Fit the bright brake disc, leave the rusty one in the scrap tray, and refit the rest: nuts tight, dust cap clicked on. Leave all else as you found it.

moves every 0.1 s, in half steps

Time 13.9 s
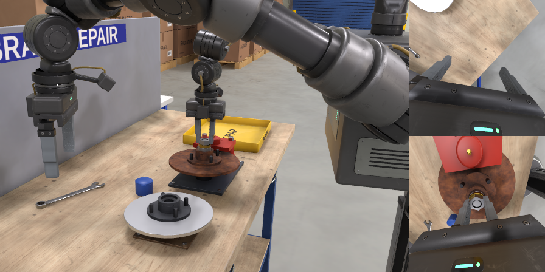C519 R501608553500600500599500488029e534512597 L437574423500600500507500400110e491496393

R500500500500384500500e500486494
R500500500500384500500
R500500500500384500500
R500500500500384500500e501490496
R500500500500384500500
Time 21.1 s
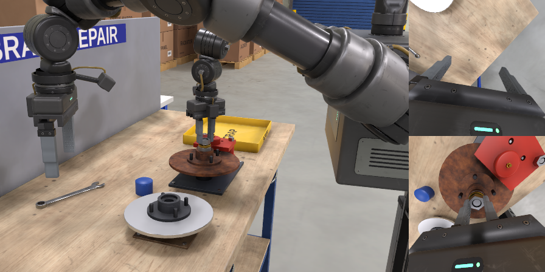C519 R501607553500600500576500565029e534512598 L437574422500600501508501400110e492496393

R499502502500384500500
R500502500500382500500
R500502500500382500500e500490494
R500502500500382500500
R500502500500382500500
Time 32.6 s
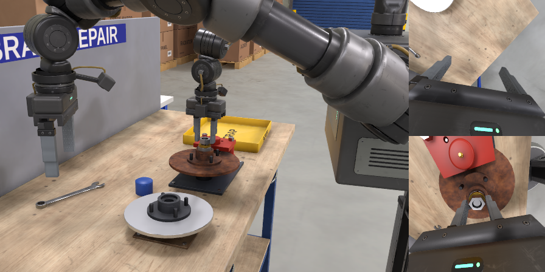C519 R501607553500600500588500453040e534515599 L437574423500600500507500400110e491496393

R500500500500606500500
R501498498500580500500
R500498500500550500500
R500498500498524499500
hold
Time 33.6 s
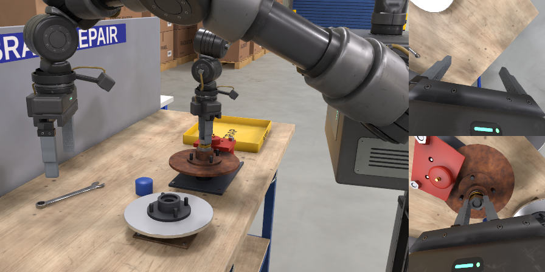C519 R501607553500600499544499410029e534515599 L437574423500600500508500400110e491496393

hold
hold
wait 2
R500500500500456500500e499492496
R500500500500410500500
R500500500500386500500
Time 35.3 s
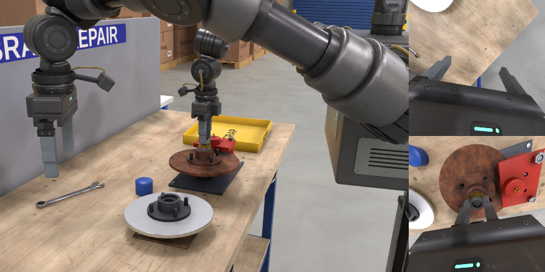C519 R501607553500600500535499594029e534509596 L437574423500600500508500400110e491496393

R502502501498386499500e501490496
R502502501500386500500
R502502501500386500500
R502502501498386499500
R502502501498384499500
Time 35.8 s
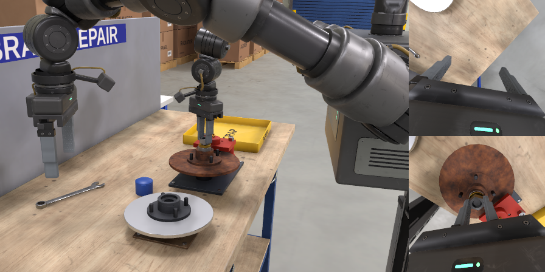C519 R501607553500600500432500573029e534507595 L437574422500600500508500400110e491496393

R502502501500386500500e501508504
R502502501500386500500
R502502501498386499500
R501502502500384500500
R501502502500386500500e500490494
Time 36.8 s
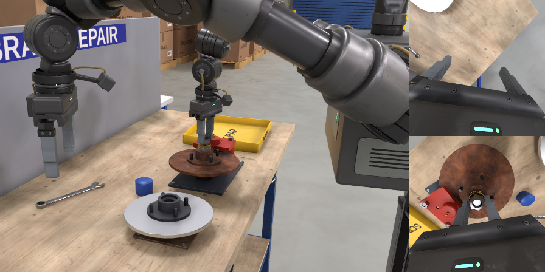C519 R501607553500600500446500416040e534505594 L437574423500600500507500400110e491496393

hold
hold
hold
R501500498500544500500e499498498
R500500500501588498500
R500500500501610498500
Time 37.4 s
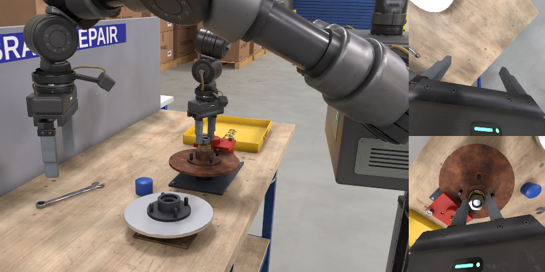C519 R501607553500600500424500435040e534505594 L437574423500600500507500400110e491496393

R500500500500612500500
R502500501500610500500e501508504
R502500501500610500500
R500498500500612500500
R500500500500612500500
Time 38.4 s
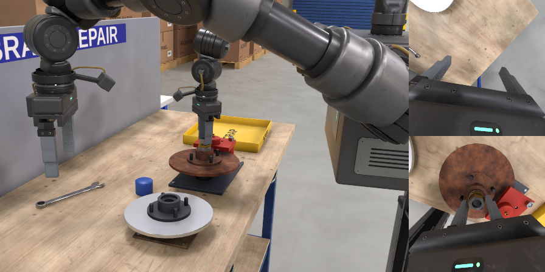C519 R501607553500600500470500595040e534511597 L437574423500600500508500400110e491496393

R500500500500612500500
R500500500500612500500
R500500500500612500500
R500500500500610500500e499506502
R500500500500612500500
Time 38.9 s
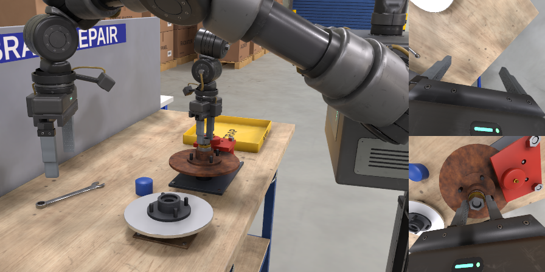C519 R501607553500600500563500577040e534513598 L437574423500600500508500400110e492496393

R500500500501612498500
R502500501501612498500
R500500500500612500500e499504502
R500500500500610500500
R500500500500610500500
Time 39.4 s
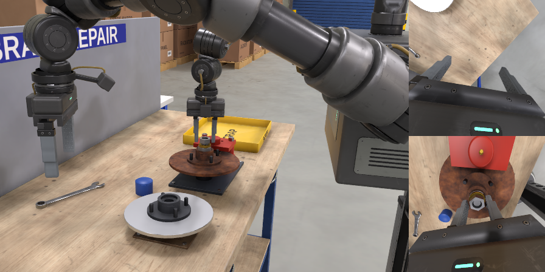C519 R501607553500600500599500489040e534515599 L437574423500600500507500400110e491496393

R502500499500610500500e500502500
R500498500500612500500e502484494
R500498500500606500500
R501498498500582500500
R501498498500550500500
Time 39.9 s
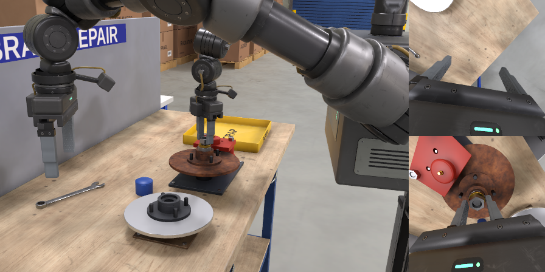C519 R501607553500600500553500415040e534514599 L437574422500600500507500400110e492496393

R500498500500524500500
hold
hold
R502500501500500500460
hold
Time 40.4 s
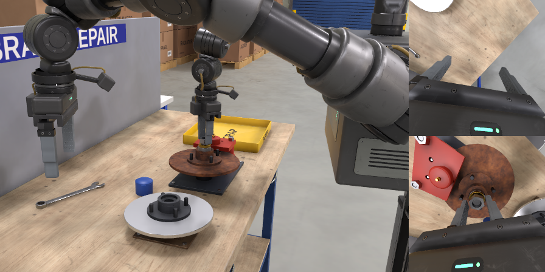C519 R501606553500600500543500410033e534515599 L437574423500600500507500400110e492496393

hold
hold
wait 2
R500500500500454500500e499490496
R500500500500410500500
R500500500500388500500
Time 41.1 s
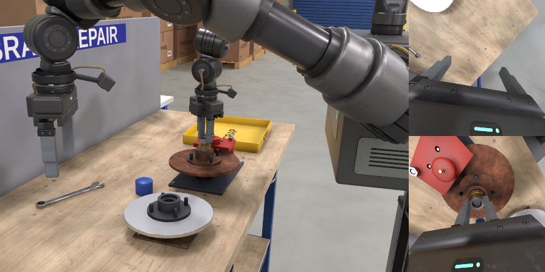C519 R501606553500600500568500427029e534513598 L437574423500600500508500400110e491496393

R500500500500386500500e500488494
R500500500500384500500
R501500498500384500500
R501500498500384500500
R501500498500384500500e500488494
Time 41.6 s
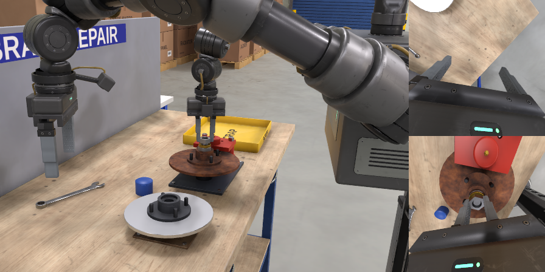C519 R501606553500600500598500519029e534511598 L437574423500600500507500400110e491496393

R501500498500384500500
R502500499500386500500
R502500499500384500500e499490496
R502500499500384500500
R502502499500384500500
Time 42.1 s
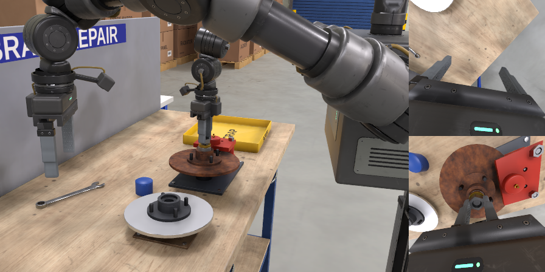C519 R501606553500600500534500594029e534508596 L437574423500600500508500400110e491496393

R502502501500386500500e500490494
R502502501500384500500
R502502501500384500500
R502502501500384500500
R502502501500386500500e501508504
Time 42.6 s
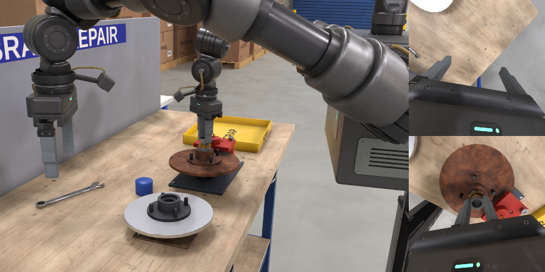C519 R501606553500600500438500578029e534506595 L437574422500600500508500400110e491496393

R502502501500384500500
R502502501500384500500
R502502501500384500500
R502502501500386500500
R502502501500386500500e500488494
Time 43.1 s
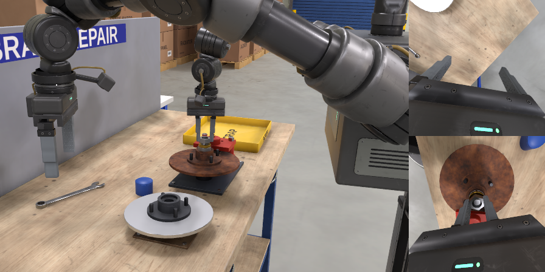C519 R501606553500600500401500488029e534507595 L437574422500600500508500400110e492496393

R500502500500392500500
R500502500500428500500
hold
hold
hold
R499496502
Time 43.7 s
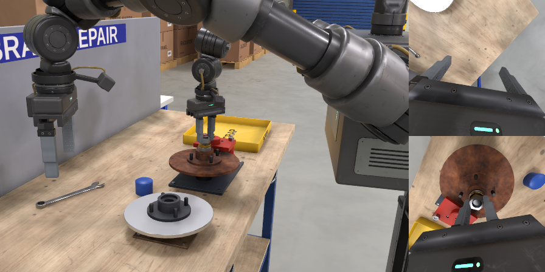C519 R501606553500600500420500440029e534505594 L437574423500600500507500400110e491496393

R499492502
R500492500
hold
R500498500500500500500
hold
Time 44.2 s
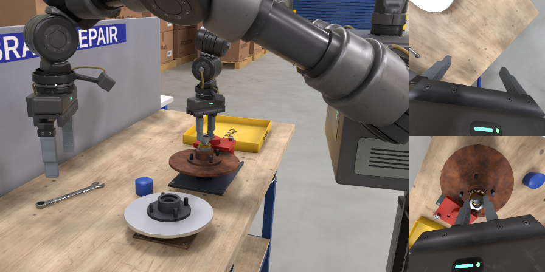C519 R501605553500600500420500440029e535504594 L437574423500600500508500400110e491496393

hold
R497478495
R489462487
R466476459
R445506432
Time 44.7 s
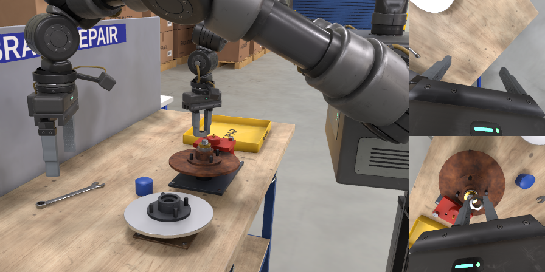C519 R497601548500600500420500441029e533501591 L437574423500600500507500400110e491496393

R433534416
R431552416e429536413
R435564423
R441572429
R451584438
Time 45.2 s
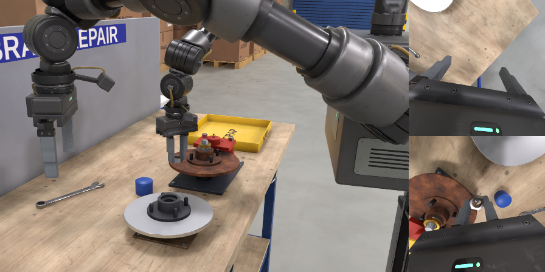C519 R480616527501600500420501440029e516512569 L437574423500600500507500400110e492496393

R459594449
R473598469
R488590490
R499570502
R501544502
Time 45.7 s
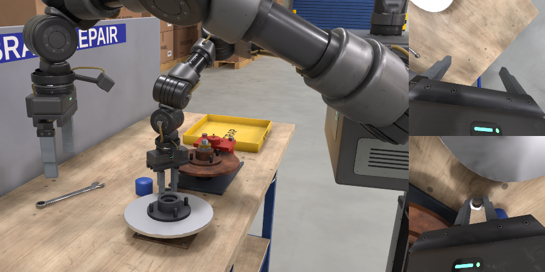C519 R476637522500600500420500440029e509530559 L437574423500600500507500400110e492496393

R502520501
R502506501500500500511
hold
hold
hold
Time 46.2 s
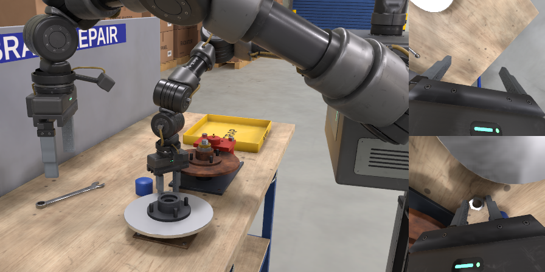C519 R476639522500600500420500440040e509532559 L437574423500600500508500400110e492496393

R500500500
hold
hold
R500478500
R500452500
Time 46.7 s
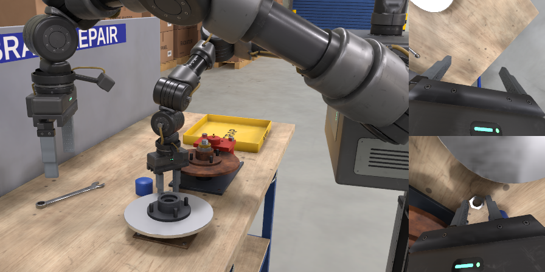C519 R476636522500600500420500441040e509531559 L437575423500600500508500400110e492496393

R500426500
R502414501500502500514
R509410511500510500500
R519418522500520500500
R531430536500528500500
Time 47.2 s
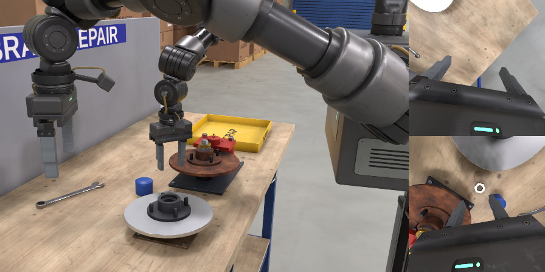C519 R478615525500600500414500448054e513516564 L437574422500600501508501400110e492496393

R539440551500534500500
R547450559501538498500e542460564
R551456562501538498500e546464565
R553462561500536500500
R555466564500536500500
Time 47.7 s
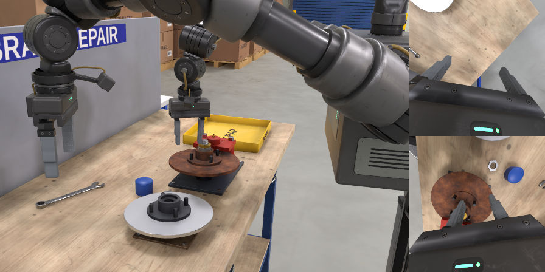C519 R491603540499600500402499479054e524506581 L437574423500600501507500400110e491496393

R556474566501536498500
R554488565501534498500
R542518550500528500500
R526544532500522500500
R513550514
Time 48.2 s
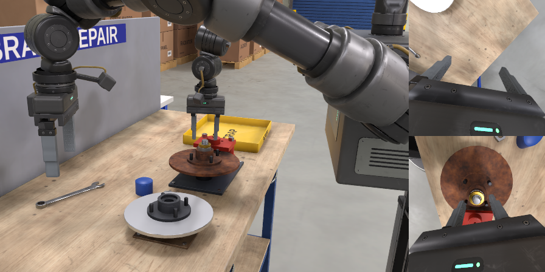C519 R501606553500600500400500504054e534508596 L437574423500600500507500400110e491496393

R503540503
R500522500
hold
R500500500500500500500
R500498500
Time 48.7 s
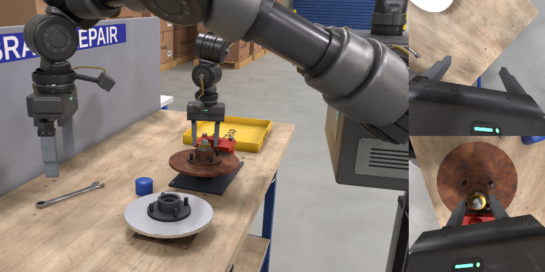C519 R501610553500600500400500504054e533512597 L437574423500600500508500400110e492496393

hold
R500500500500500500460
R500500500500500500460
R500500500500500500460
R500500500500500500460
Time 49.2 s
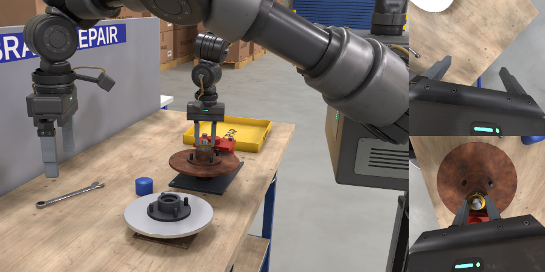C519 R501610553500600500400500504036e533512596 L437574423500600500507500400110e491496393

hold
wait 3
R500478500e507480498
R501458496500502500500e511468497
R504448478500510500500e506460487
R509456455500520500500
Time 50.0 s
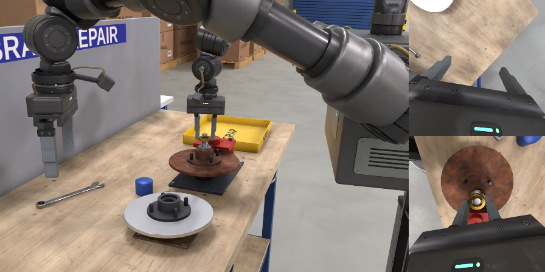C519 R501603551500600500400500507036e534507595 L437574423500600500508500400110e491496393

R511484426500528500500
R514518406500534500500
R515544398501538498500
R516556403498538499500
R514564408498538499500e441546423
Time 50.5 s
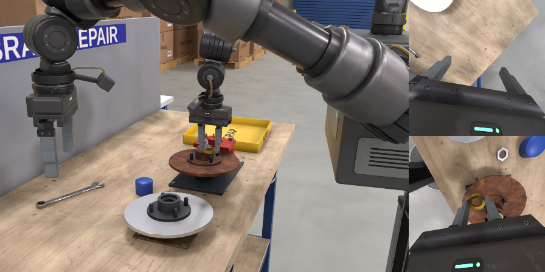C519 R505608529501600500407500536036e522510580 L437575422500600500508500400110e491496393

R516570415500538500500
R513580427500538500500
R509588438499536502500
R507590462499528502500
R504584485500518500500
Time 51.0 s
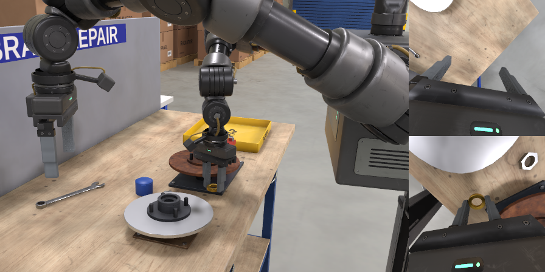C519 R508629512501600500422500563036e510527563 L437574422500600500508500400110e492496393

R503562497500510500500
R500540500
R500518500
R500506500499500502511
hold
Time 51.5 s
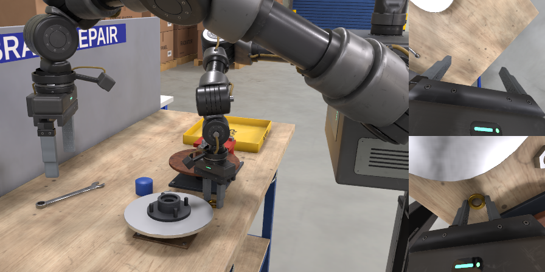C519 R508639511500600500425500567040e509536562 L437574423500600500507500400110e491496393

hold
hold
hold
hold
R500472500
R500444500e505450504
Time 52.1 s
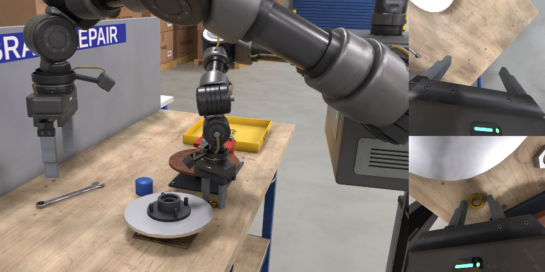C519 R508637511500600500425500566047e509535562 L437574423500600500508500400110e492496393

R499418504500506500500e510428507
R499406512501512498507e518420518
R494406534501524498500
R492416558500534500500
R488426578498540499500
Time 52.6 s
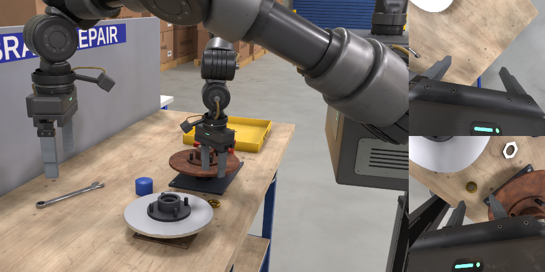C519 R507617516500600500434500575054e515516570 L437574422500600501508501400110e491496393

R487436590500540500500
R485444596500540500500
R486452598500540500500e563468576
R485464602501540498500
R484482599501538498500
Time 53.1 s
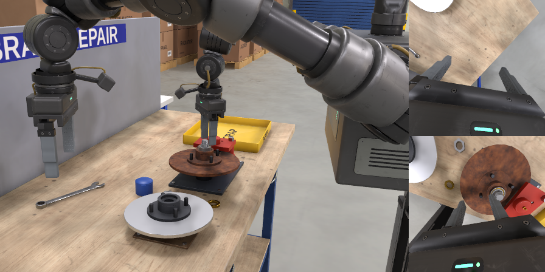C519 R503601542500600499468501595054e531507591 L437574423500600500507500400110e491496393

R487520575502530501500
R494556544502520501500
R497564518
R499548504
R501526498
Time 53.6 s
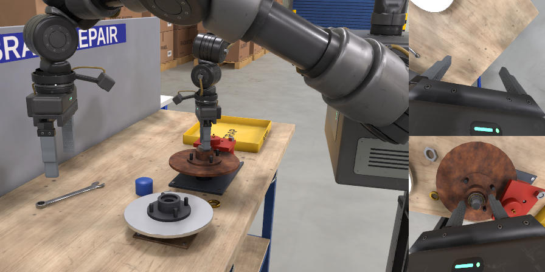C519 R501611553501600500483500599054e533516598 L437574423500600500508500400110e492496393

hold
hold
hold
hold
R498500499500500500460
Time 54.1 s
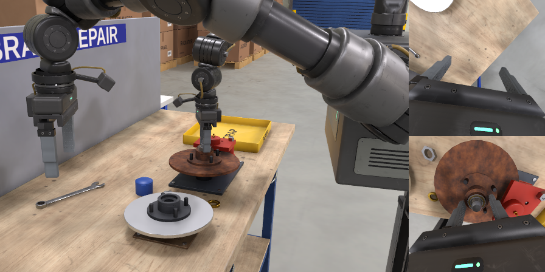C519 R501613553500600500483500599054e533516598 L437574423500600500507500400110e492496393

R500500500500500500460
R500500500500500500460
R502500501500500500460
R500500500500500500490
R500500500500500500490
R500500500500500500490
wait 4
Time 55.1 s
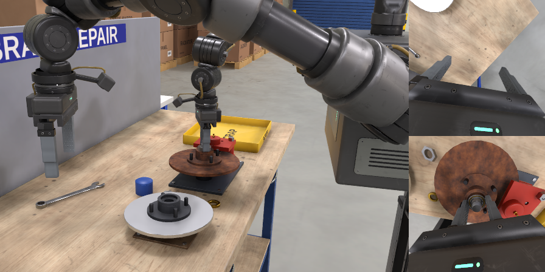C519 R501613553500600500483500599038e533516598 L437574423500600500507500400110e491496393

R500480500
R500460500
R501440498e515456498
R496434499500502500500e516452494
R468450497500514500500e499468483
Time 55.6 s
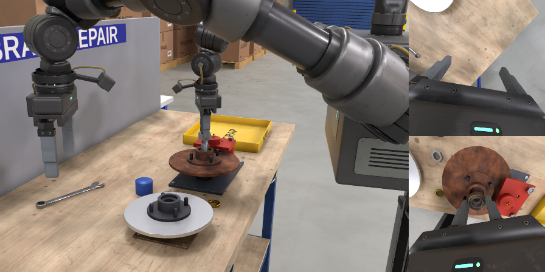C519 R500601553500600500485500599038e535509597 L437574423500600500507500400110e492496393

R435478494500528500500e474492468
R412512494500536500500e454514456
R404536493500538500500
R406550494500538500500
R412556494502536501500
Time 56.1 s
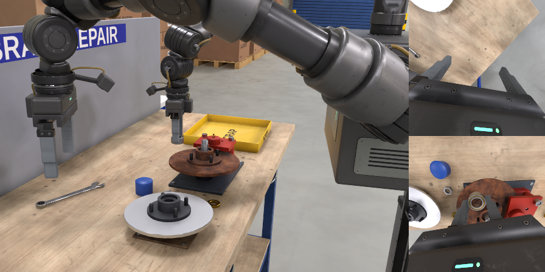C519 R478607551502600500516500599038e525513587 L437575423500600500508500400110e491496393

R417564493501536502500
R423570494501536502500
R433580495501538502500
R445586497501534502500
R468586497499524502500
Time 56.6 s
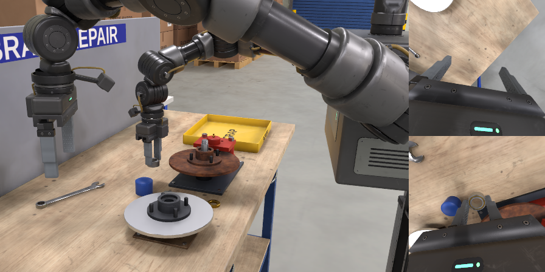C519 R461626549501600500546500589038e513530572 L437575423500600500507500400110e491496393

R487578501500514500500
R499558502
R502538501
R502518501
R500506500499500502510
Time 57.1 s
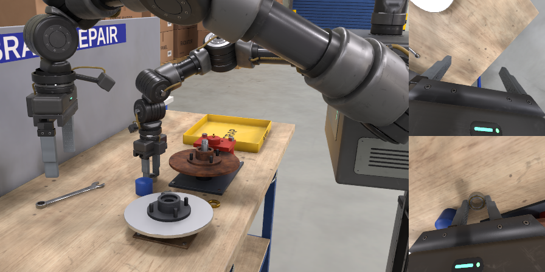C519 R460637549501600500549500587038e511540569 L437574423500600500507500400110e491496393

hold
R500502500500500500500
hold
hold
hold
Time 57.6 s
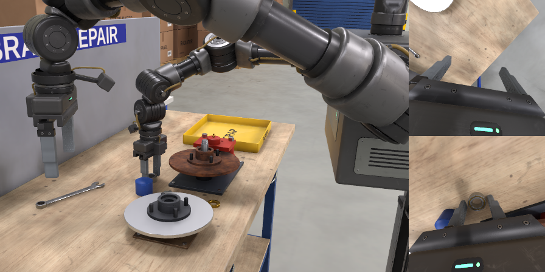C519 R460637549501600500549500587048e511540569 L437574423500600500508500400110e491496393

R502474501
R502448501
R505422504500506500500
R517410507500514500485e517436528
R540412520500522500500e533434553
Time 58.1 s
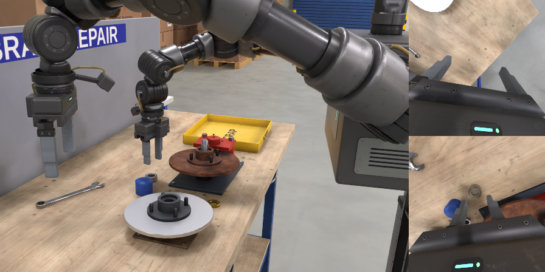C519 R462621550500600500555500584037e514530573 L437574422500600500507500400110e491496393

R565426533500530500500e549442576
R583440543500534500500e560454588
R591450547500534500500e566452583
R594460548499534498500e569460578
R596466549499534498500e572472575
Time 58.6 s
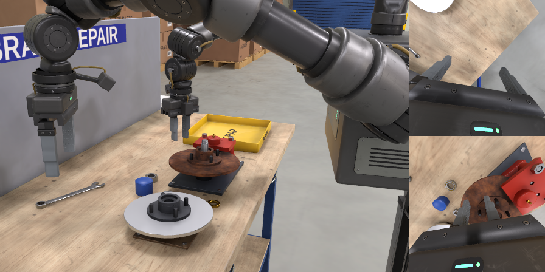C519 R484607562500600500577500564033e529517593 L437574423500600500507500400110e491496393

R598472549501534498500e577474572
R600476550501534498500e581470565
R600484550499534498500e584480562
R600488550499534498500
R602498552501534498500
